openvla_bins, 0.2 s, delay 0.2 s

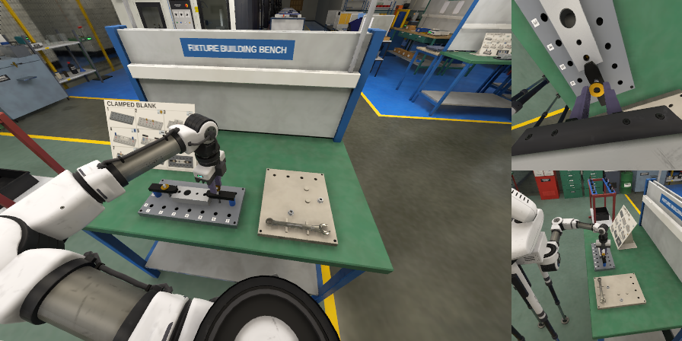R -138 55 589, 0 72 70, 31 -66 68, 25. Base. Head 8 44. Camera 548, 0 -72 -70

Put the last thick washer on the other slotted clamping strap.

128 129 129 128 128 128 2 128 128 128 128 128
